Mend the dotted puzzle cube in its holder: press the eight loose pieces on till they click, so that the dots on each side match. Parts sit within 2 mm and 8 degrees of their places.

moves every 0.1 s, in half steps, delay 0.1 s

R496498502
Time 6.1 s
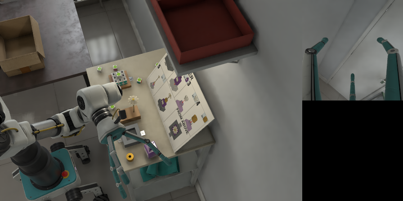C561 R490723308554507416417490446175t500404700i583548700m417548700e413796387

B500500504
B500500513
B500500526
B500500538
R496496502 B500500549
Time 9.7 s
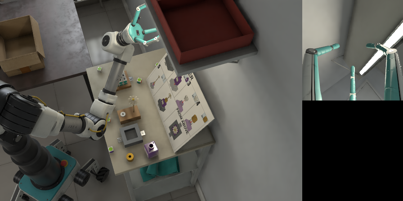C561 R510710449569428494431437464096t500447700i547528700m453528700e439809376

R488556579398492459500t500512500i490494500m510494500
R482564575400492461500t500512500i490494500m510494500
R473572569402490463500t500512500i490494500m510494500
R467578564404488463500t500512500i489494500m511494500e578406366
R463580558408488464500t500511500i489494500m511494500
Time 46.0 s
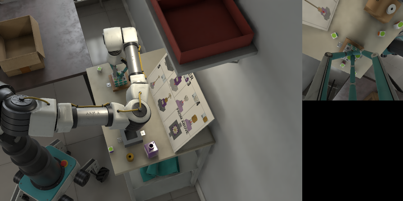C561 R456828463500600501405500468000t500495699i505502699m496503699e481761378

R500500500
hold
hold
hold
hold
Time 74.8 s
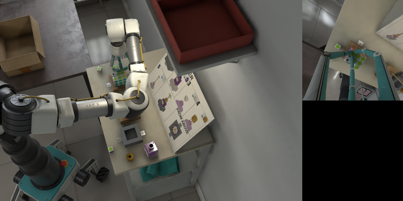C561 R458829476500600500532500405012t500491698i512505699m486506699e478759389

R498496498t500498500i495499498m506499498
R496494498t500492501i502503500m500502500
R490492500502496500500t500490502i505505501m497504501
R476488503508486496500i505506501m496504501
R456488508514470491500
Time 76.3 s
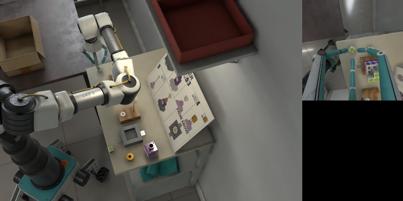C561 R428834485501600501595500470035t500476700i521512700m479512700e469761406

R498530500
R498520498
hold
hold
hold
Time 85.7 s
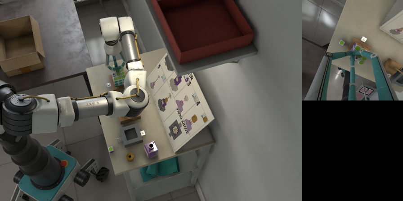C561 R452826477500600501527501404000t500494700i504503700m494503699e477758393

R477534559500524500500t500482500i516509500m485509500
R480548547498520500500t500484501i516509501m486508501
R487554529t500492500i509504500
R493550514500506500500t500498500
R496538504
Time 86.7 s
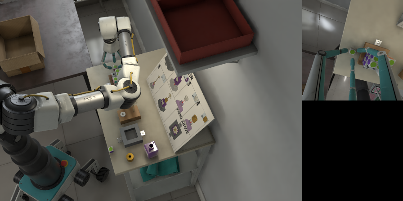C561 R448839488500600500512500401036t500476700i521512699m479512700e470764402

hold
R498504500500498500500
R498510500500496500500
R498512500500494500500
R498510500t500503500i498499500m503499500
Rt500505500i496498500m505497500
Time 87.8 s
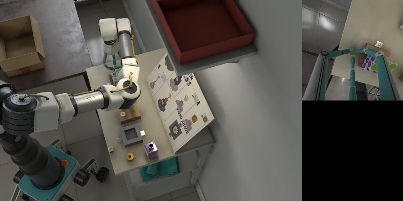C561 R448842488500600500515500401021t500483700i516509699m486508700e470765402

Rt500504499i496497499m505497498
Rt500507497i491495497m510494496
hold
Rt500506498
hold
R498498500t500505499i491496497m510495497
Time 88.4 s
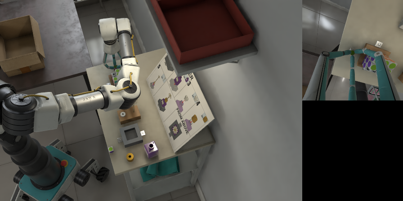C561 R448841488500600500515500401014t500488698i513507699m488506699e470765402

R498490500t500506499
R498478498502502500500
R496456496506508500500t500506498m510495496
R496438492510518498500
R495424484520534495500t500505498i492497497m509496497
R495420474528552493500t500503499i494497498m507497498
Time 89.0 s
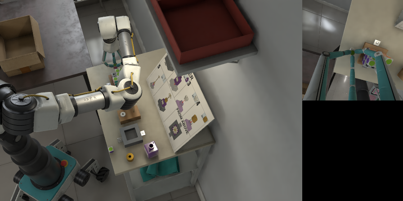C561 R448834488501600504508504400014t500488699i513507699m489506699e473762398

R494426460532568494500
R494436452532580500500
R495450448524586507500t500504499i493497498m508496497
R497462446517588513500t500505498i492496497m509495496
R499474446503588518500t500506498i490496497m510495496
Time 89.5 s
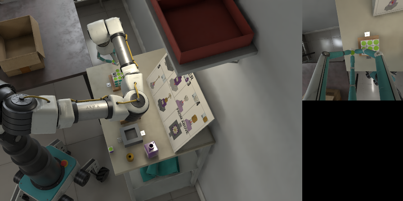C561 R448820480510597523456525414014t500488699i513507699m489506699e479761383

R500486450493586522500
R500494456481582525500
R500500464475576523500
R501504474473560519500
R501508482477544513500
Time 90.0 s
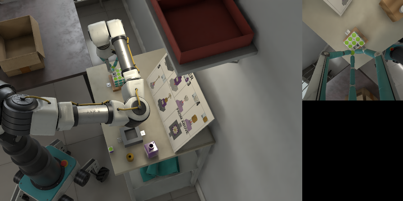C561 R449818469504600509411508455014t500488698i513507699m489506699e478764383

R500512490486526507500e500496508
R498512494492514502500e506488500
R498510496
R498506498
hold
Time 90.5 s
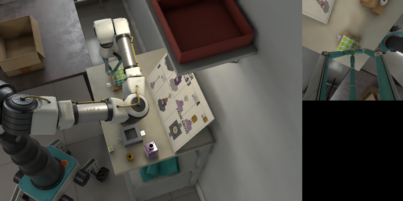C561 R449821467500600500405500470014t500488698i513507699m489506699e478763385

hold
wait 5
R498500498
R498504498
R498508498502502500500
R498510498
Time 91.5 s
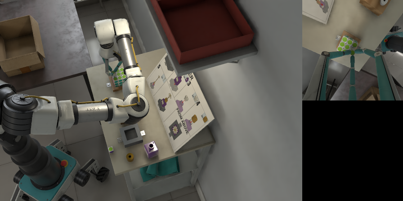C561 R449822467500600500405500470014t500488698i513507699m489506699e478763384

R498510500
R498510500500500500500
R498510500
R498510498
R498510498
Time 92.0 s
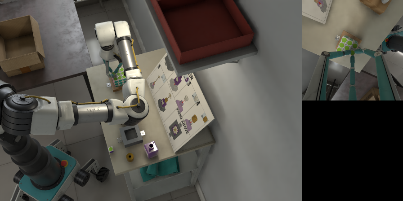C561 R449825467500600500404500471014t500488698i513507699m489506699e478764384

R500510498
R498512498
R498512498
R498508500
R498504500
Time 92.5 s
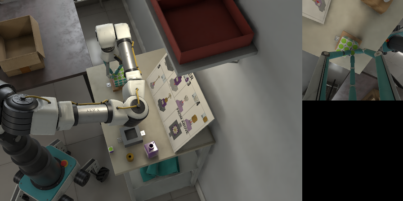C561 R449828467500600500404500471014t500488698i513507699m489506699e478765383

hold
hold
R498498500t500505499i492496497m509495497
R498494500t500500499i496499499m503498499
R498490498t500495501i501502500m497502500
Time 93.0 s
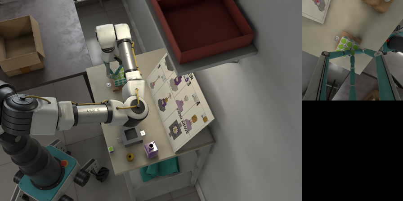C561 R449828467500600500404500471014t500488699i513507699m489506699e478765383

R500486498t500493501i503503500m495503500
R502486498i504503501m495504501
R500492500
R498498500t500505500i496498500m504498500
Rt500505500
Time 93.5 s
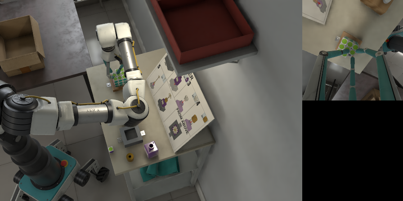C561 R450826467500600500404500471023t500482700i516509700m484509700e478764383

Rt500505500i495497500m505497500
R498500498t500505500i496497500m504497500
R498502498t500505500i496498500m504497500
R498502498t500505500i496497500m505497500
R498504500t500505500i496498500m505498500
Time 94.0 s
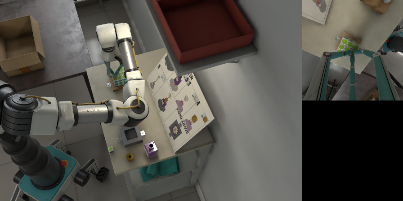C561 R450827467500600500404500471005t500491699i508505699m492504700e478764383

R498508500t500505500i496498500m505498500
R496510500t500505500i496498500m504498500
R496514498t500502499i498499499m502498499
R496518498t500506498i492495497m508495497
R498522498t500510496i488493495m512493495
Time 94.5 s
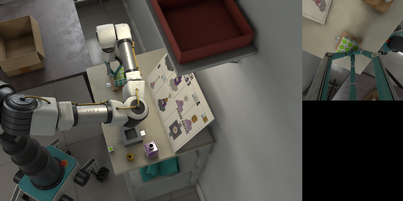C561 R449828467500600501404501471000t500495699i506503699m495503699e478765383

R498526498
R498530498
R498534498
R498500500
hold
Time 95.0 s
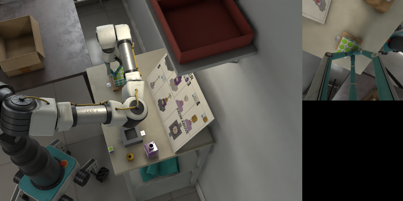C561 R449828467500600501404501471000t500496699i505503699m496503699e477765383

R498500498
R498500496
hold
hold
R496498494
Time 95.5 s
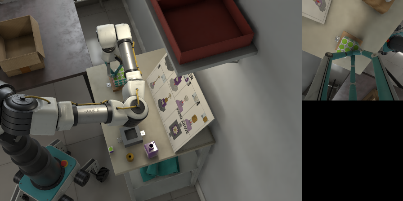C561 R450828467500600500404500470000t500496699i505503699m496503699e478765383

R494494490t500504499i494497498m506496498
R487490475506500498500i495497498m505496498
R480484455510498494500t500504499m505497498
R470482425514498491500t500498499i500500499m500500499
R463484400516498491500t500488500i509506500m490505500
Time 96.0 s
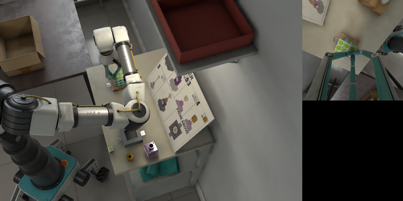C561 R447826460503600505405505470000t500494699i506503699m495504700e480764376

R460488380510498496500t500481500i515509500m484509500
R463490366502496498500i514508501
R469494361492496502500
R477496359488496505500
R485498359m499500500
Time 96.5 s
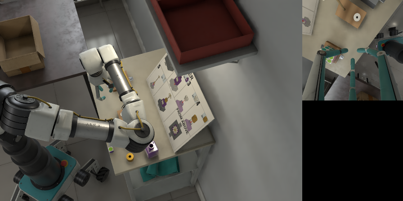C561 R441824432505600507406507468036t500476699i521512700m479512700e484757352

R495498356492498502500
R503500356494496502500
R511504357494496502500
R519512359494496502500
R527518363494498502500
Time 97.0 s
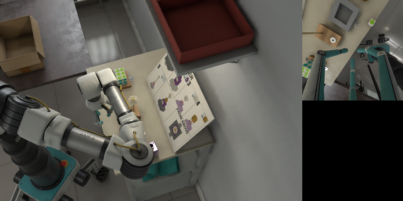C561 R442826401503600503406504465036t500475699i521512700m479512700e482733323

R532528374494498504500
R533536392496498504500
R528542417496498504500
R523542439
R512538463
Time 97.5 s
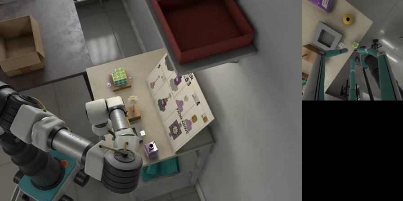C561 R449834378500600500407501464036t500475699i521512700m479512700e476709311

R505532482
R500522494
R498514500
hold
R496502500
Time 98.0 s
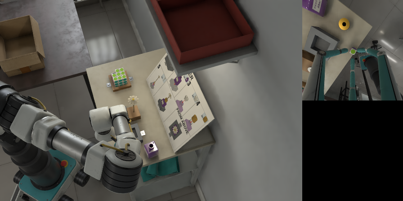C561 R450839376500600500407500464036t500475699i521512700m479512700e476711312

hold
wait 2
R496504498
R496512494
R496514494
R498512496t500503500i497498500m503498500
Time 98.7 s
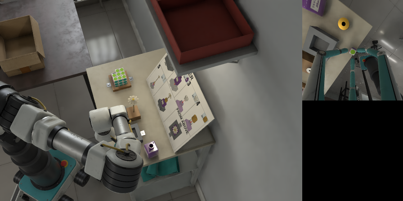C561 R450841375500600500407500464036t500475699i521512700m479512700e477712312

Rt500505500i495497500m505497500
R498500500t500505500
Rt500505500i495497500m505497500
R496496500t500505500i495497500m505497500
Rt500505500i495497500m505497500
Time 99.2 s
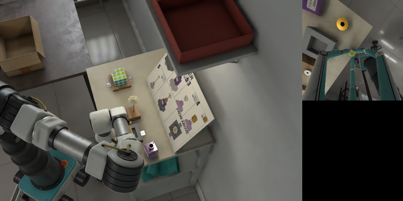C561 R450842375500600500407500464023t500482699i516509700m484509700e477712312

Rt500501500i498499499m502499499
Rt500504498i493496497m507497497
Rt500507498i489494496m510495496
Rt500506498i491495497
Rt500505498i491496497m509496497
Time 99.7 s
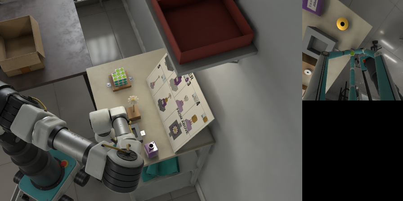C561 R450841375500600500407500464014t500488698i512506699m487506699e477712312

Ri490496497m510495497
Rt500504499
R498494502500498500500
R498486504500496500500
R497470516500484500500
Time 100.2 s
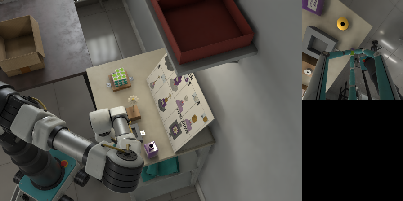C561 R450841375500600500407500463014t500488698i512506699m487506699e476712312

R496456532500468498500
R495446556502446496500
R494444576502428496500
R495442596502414496500
R495440608502408496500
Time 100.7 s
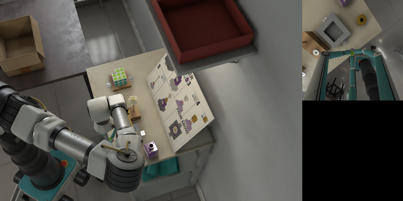C561 R450830388502600501430502429014t500487698i512506699m487506699e478717315

R494444614500406496500
R494448614500404494500
R494456616500404494500e524606583
R496464616500404494500e521592593
R494474616502404494500
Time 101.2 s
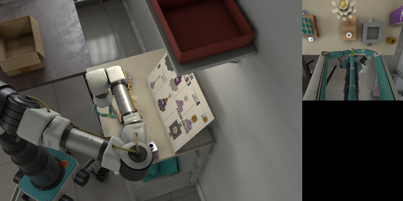C561 R449820413504600503495504400014t500487698i512506699m487506699e484741331

R494484614504404490500
R493490612507404486500
R491494611511404481500
R493496610511404479500
R493498612509404480500
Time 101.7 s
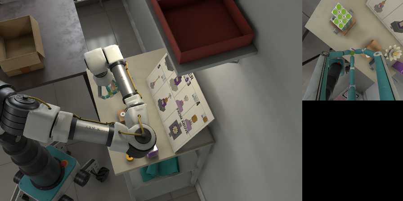C561 R449818439508599512563504422014t500487698i512506699m487506699e485754353

R494498614503406482500
R496498614495406486500
R497498608488406491500
R499500600482406495500
R498502584478410501500
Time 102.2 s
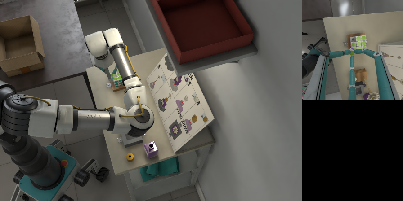C561 R448818463507599513598495483014t500487698i512506699m487506699e482758375

R497506566476418503500
R498508542480434505500
R497510522486450505500
R498508508492470502500
R498508502
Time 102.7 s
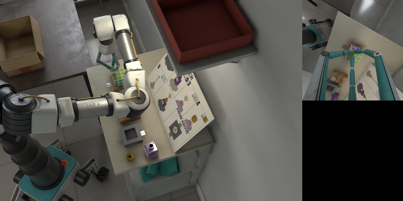C561 R448821472500600500595499530014t500487698i512506699m487506699e479757389

R498506500500496500500
hold
hold
R498498500500500500500
hold
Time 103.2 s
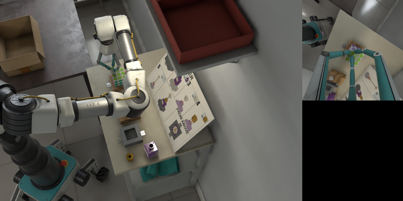C561 R448822472500600500595500532014t500487698i512506699m487506699e479757389

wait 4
R496500498
R498502498
R498506498
R498508500
R498510498
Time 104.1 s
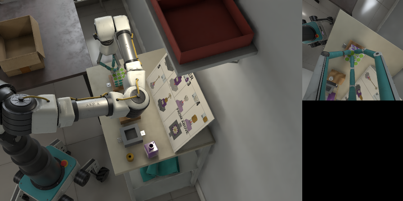C561 R448823472500600500595500532014t500487698i512506699m487506699e479758389

R498510498
R498510498
R500510498
R500510498
R498510498
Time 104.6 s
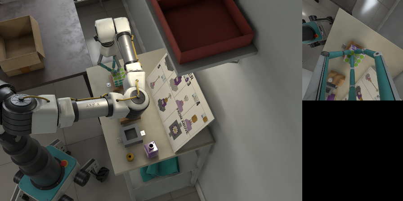C561 R448825472500600500595500532014t500487698i512506699m487506699e479759388

R498510498
R498510500
R498506500
hold
hold
